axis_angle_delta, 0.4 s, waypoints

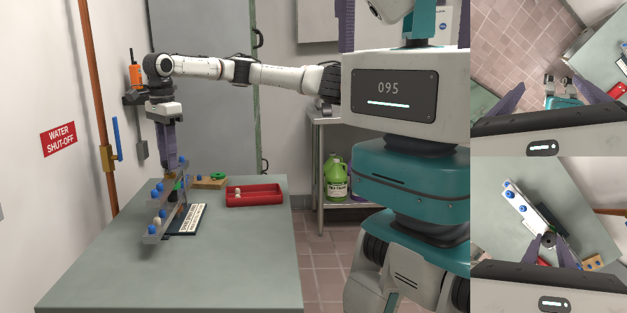R 466 -445 170, 0 -1 -100, 10 -100 1, 37. L 382 205 455, 0 -1 -100, 29 -96 0, 128. Base. Camera 787 524 459, -46 -85 -27, -87 49 -6

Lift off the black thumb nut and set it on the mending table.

right position: -0.7 4.0 1.0; rotation: 0.00 -0.01 -1.00 11.1; gripper: 2.8
left position: 0.0 0.0 0.0
base: 0.0 0.0 0.0
